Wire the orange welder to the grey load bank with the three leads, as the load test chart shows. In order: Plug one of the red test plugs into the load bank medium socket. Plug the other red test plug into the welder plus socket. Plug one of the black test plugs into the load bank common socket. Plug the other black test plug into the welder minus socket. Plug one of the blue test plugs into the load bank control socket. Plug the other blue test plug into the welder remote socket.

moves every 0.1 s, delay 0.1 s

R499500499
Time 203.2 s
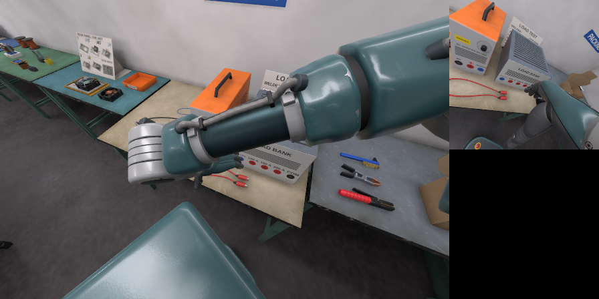C552 R492591301499600499574501567096t515488623i521606624m504606625r487607622l472604602e548507272 E547553

B499503500
B498510499
R499500499 B496521497
B495532495
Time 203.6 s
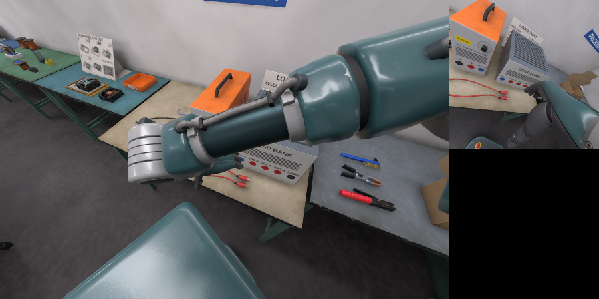C552 R492590301499600500574501567096t515488623i521606624m504606625r487607622l472604602e548507273 E547553

B493541494
B491549494
B490554493
B490559492
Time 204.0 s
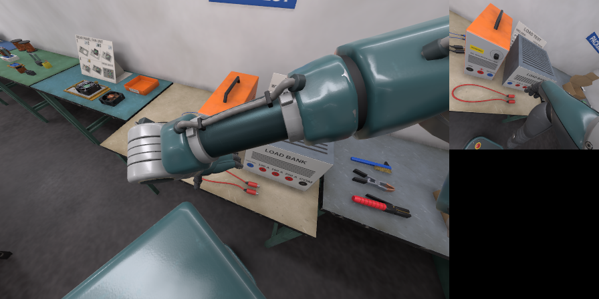C552 R492591301499600499574501567096t515488623i521606624m504606625r487607622l472604602e549507271 E547553

B490560492
B489560492
B490558492
B491554492
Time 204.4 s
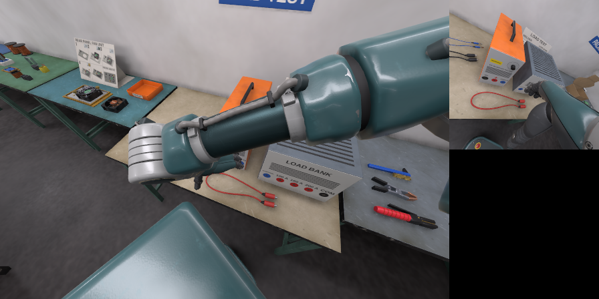C552 R492591301499600499574501567096t515488623i521606624m504606625r487607622l472604602e550507271 E547553

B492548493
B493540495
B494531496
B496520497
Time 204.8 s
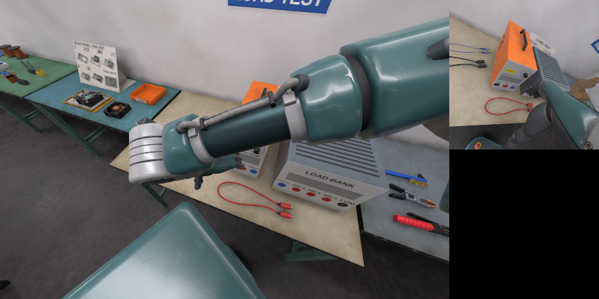C552 R493591300499600499574501567096t515488623i521606624m504606625r487607622l472604602e550507271 E547553

B498509499
hold
hold
hold
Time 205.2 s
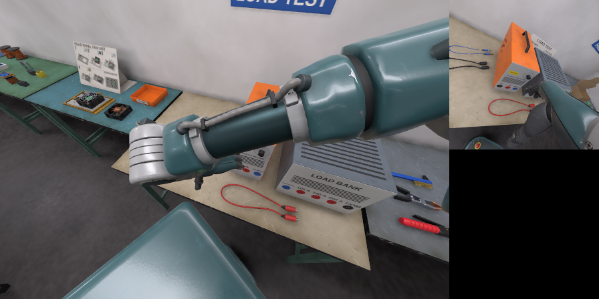C552 R493591300499600499574501567096t515488623i521606624m504606625r487607622l472604602e549507272 E547553

hold
hold
hold
hold
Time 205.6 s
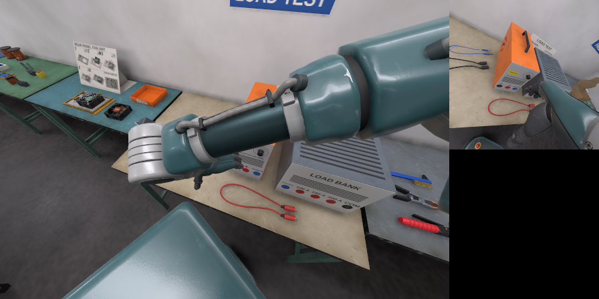C552 R492591301499600499574501567096t515488623i521606624m504606625r487607622l472604602e548507272 E547553

hold
E494502
E474508
E444518
E419526
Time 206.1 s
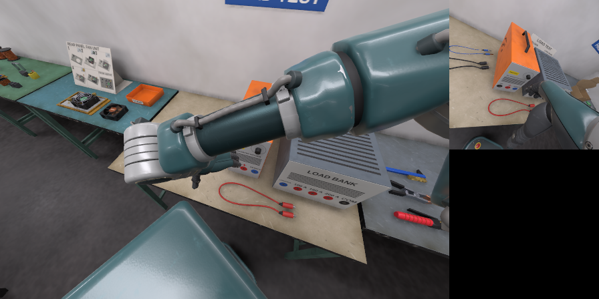C553 R489590301499600499571501571096t515488623i521606624m504606625r487607622l472604602e546507275 E545553

E413528
E431522
hold
hold
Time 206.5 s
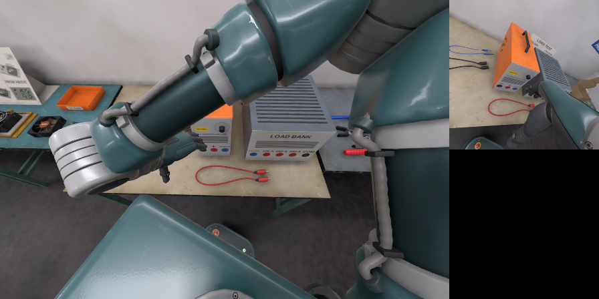C559 R468589296500600499545501589096t515488623i521606624m504606625r487607622l472604602e530505289 E526559

hold
hold
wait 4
Ri501500500r500489501l500498501
Ri502500500m501500500r500458494l502476507
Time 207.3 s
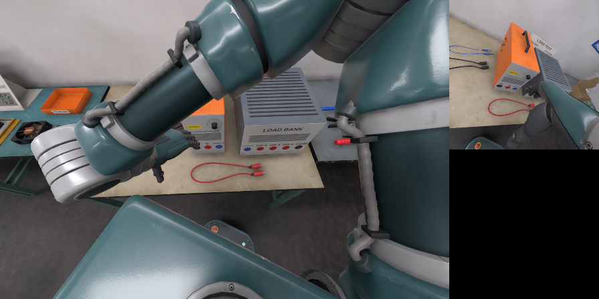C560 R466588295500600499541501591096t515488623i521606624m504606625r487606622l472604602e528505291 E524560

Ri502500500m502500500r502437467l506446496
Rm502500500r503449447l507439468
Rr502477457l505461455
Rl501489465
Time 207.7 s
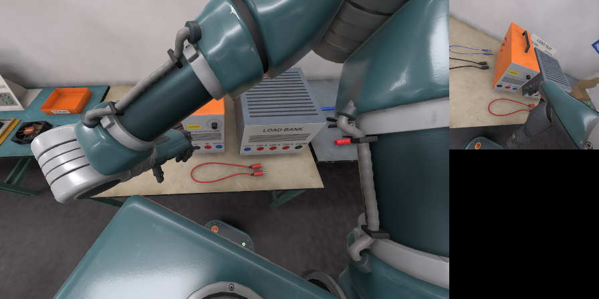C560 R466588295500600499541501591096t515488623i523606624m506606625r490539574l479538577e528505291 E524560

Rr500500496l500500486
Ri501498501r500501495l500501493
R504496505t500506501i500491501m500494500l501501496
R510490514t500511501i500486501m500488500
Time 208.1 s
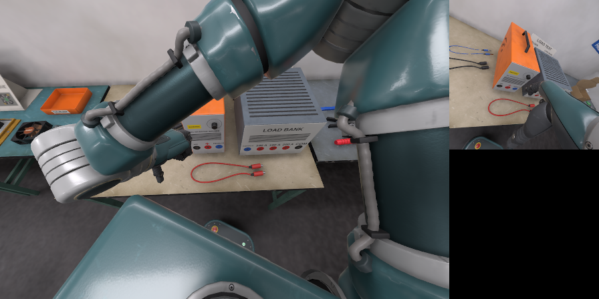C560 R466588295500600499541501591096t515489623i524602625m506605625r490540567l478539560e529505291 E524560

R517482523500502502500t500511501i500488500m500488500
R521475528501505506500t500512500i500490500m500488500
R524468530502508511500t500513500i500489500m500488500
R526463530502509514500t500513500i500489500m500488500
